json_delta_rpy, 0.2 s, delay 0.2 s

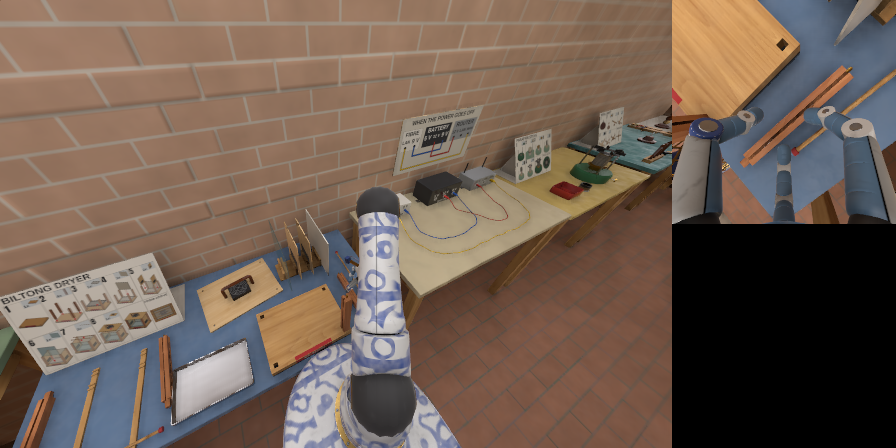R 437 -192 806, 19 39 -90, 29 -90 -33, 53, tips 0 -35 147, 29 17 147, -30 17 147. Base. Camera 14 112 1617, 66 -35 -67, -47 -88 0

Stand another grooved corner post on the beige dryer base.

{"arm": {"position": {"x": 9.0, "y": -3.8, "z": -8.1}, "rotation": {"roll": -5.5, "pitch": 4.8, "yaw": -5.4}}}
